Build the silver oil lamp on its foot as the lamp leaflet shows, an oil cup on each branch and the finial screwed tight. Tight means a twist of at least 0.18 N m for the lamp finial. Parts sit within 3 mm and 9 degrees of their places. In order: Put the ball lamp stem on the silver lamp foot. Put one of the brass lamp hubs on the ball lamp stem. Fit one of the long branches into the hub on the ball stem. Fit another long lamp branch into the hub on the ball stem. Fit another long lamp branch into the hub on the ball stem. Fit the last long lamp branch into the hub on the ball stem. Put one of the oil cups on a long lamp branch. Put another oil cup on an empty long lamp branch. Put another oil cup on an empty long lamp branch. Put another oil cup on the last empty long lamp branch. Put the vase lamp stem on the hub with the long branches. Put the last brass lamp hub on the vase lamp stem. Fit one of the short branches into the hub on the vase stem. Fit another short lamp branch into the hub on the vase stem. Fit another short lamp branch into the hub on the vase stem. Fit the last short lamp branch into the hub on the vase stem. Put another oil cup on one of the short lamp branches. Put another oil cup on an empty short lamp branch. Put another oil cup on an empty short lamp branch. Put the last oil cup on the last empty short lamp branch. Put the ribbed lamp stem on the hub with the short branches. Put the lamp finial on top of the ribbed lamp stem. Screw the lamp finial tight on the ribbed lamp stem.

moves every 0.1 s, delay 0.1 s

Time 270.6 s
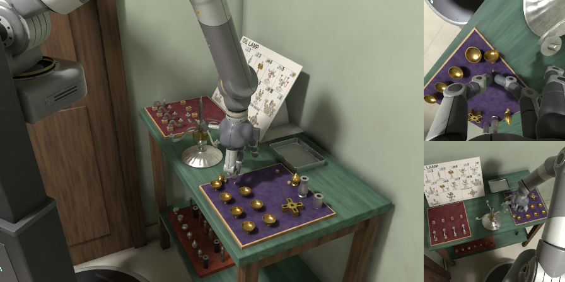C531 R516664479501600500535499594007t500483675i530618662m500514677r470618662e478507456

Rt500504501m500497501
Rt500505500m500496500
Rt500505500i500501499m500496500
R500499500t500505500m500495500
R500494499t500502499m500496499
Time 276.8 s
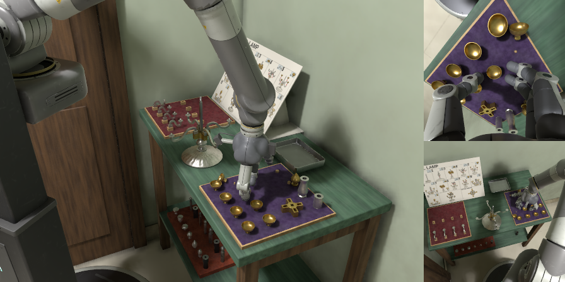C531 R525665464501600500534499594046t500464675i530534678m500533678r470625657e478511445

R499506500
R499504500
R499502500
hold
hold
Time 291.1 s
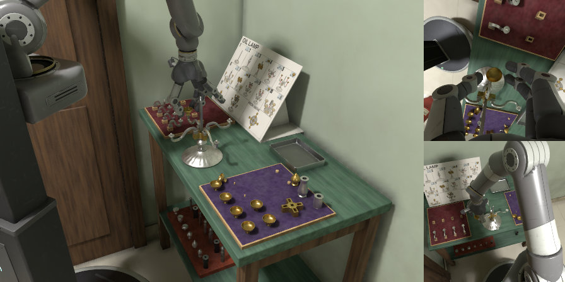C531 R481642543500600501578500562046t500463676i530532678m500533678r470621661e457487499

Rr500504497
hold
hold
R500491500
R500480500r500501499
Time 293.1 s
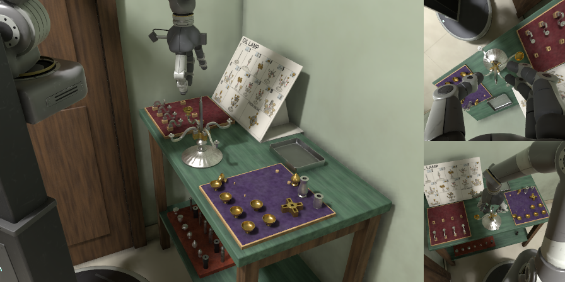C531 R481609520501600501515499599046t500464676i530534678m500533678r470623659e439467471

R505500478500484500500
R505500479500484500500
R505499480499483500500
R505498478499483500500
R505498478500484500500
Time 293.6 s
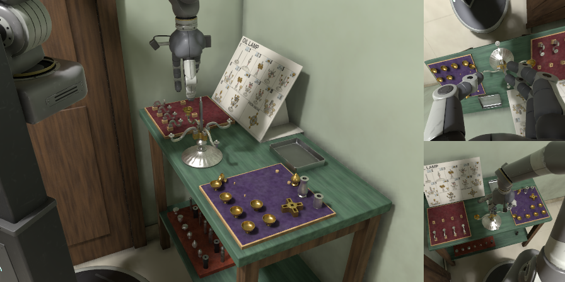C531 R484609507501600501482500598046t500464676i530534678m500533678r470623659e438466463

R506498478500484500500
R507499478500483500500
R509503479500483500500
R510508478499484500500
R512514478499484500500
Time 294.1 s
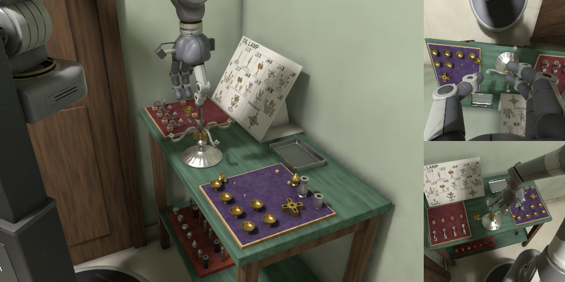C531 R488609495500600501451499587046t500464676i530534678m500533678r470623659e437466455

R513519478500484500500
R514521479500483500500
R514521479500483500500
R514520479500484500500e518516482
R514520480500484499500e517517483
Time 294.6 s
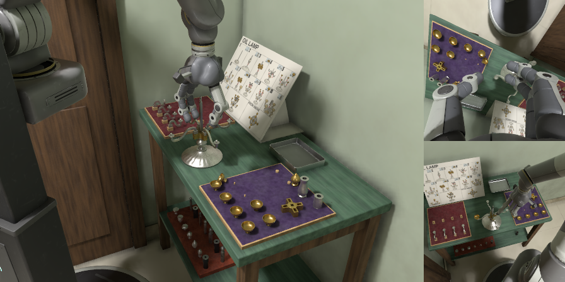C531 R496620483499600501426499567046t500464676i530534678m500533678r470623659e446473447

R511526484499488499500e519519490
R508534489499492499500e523522496
R507539492500495499500e526524500
R507541492500496500500
R506541494500497500500
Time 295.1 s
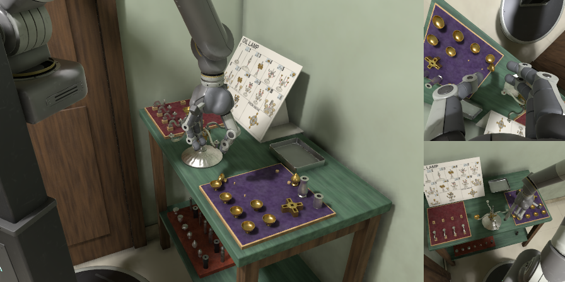C531 R501638475499600501415499552046t500464676i530534678m500533678r470623659e459485441

R506540496500498499500
R503535498
R500529499
R499520500
R500513500
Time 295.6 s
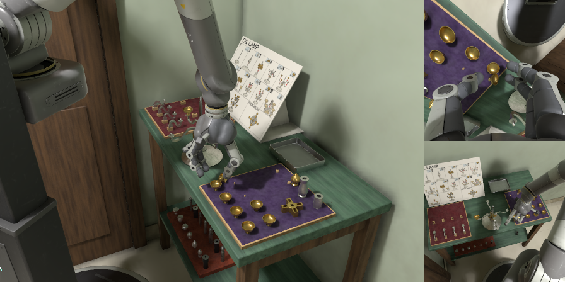C531 R503657474499600501413499550046t500464676i530534678m500533678r470623659e471499444

R500506500
hold
hold
hold
R500500500
hold
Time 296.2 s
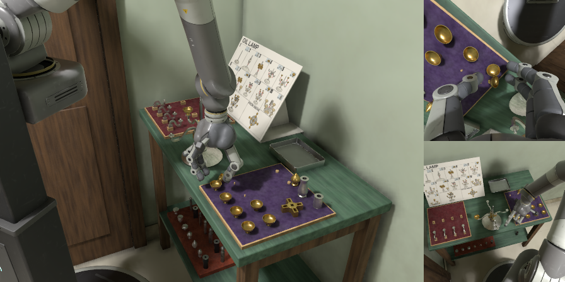C531 R503660474500600501413499550046t500464676i530534678m500533678r470623659e473501445

hold
R500501500
R501503500
R501505500500499500500
R501506500
R502506500
R502507500
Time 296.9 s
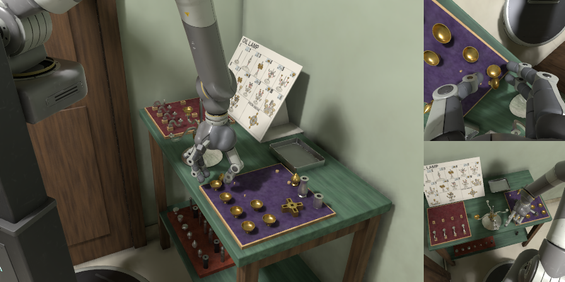C531 R504662474500600501413499549046t500464676i530534678m500533678r470623659e475503446

R501507500
R500506500
R500505500
R500505500
R499504500
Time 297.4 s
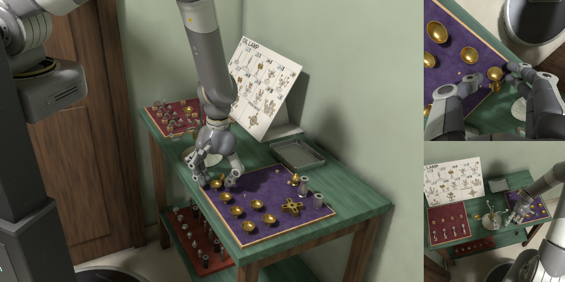C531 R504665474500600501413499549046t500464676i530534678m500533678r470623659e476506447

hold
hold
hold
Rt500505500i500495500m500494500r500502498
hold
Ri500495500m500494500
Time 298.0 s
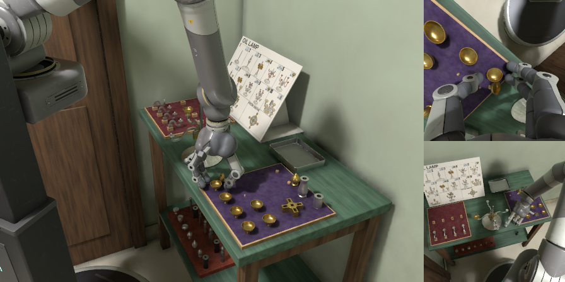C531 R504666474500600501413499549044t500465676i530533678m500532678r470623659e476506447

Rt500505500i500495500m500494500
Ri500495500m500494500
Rt500504500i500495500m500494500
Rt500504500i500495500m500494499
Rt500504500i500495500m500498499
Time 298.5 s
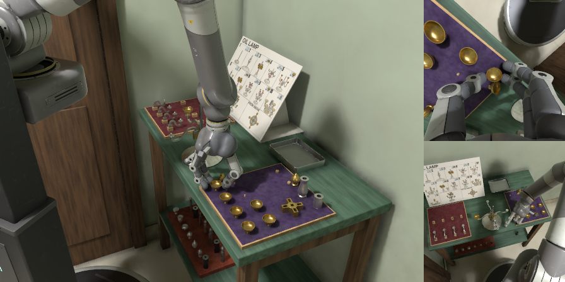C531 R504666474500600501413499549028t500472676i530524678m500523679r470622660e476506447

Rt500499500i500495500
Ri500495500
Ri500495500
Ri500495500m500501500
Ri500495500
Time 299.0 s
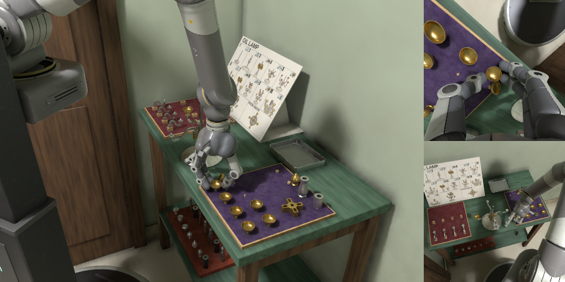C531 R504666474500600501413499549026t500472676i530517678m500521678r470622660e476506447

Ri500495500
Ri500495500
Ri500495500
Rt500501500i500499500
Rt500504499i500498498m500497499r500501499
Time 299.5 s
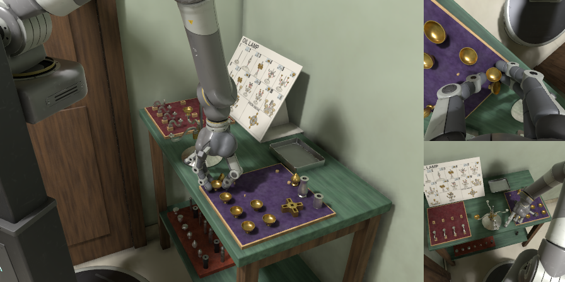C531 R504666474500600501413499549028t500471676i530511678m500522678r470622660e476506447

Ri500498498r500497502
Ri500499499r500496504
Ri500499500r500496503
Rt500504499i500498499m500497499r500497502
Rr500494504
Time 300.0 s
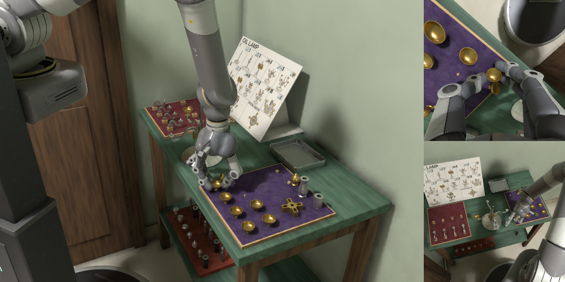C531 R504666474500600501413499549026t500473676i530510677m500522678r470616665e476506447

Rt500505499i500497499m500496499r500492505
Rr500492505
Rr500492505
Rr500492504
Rm500495499r500494503
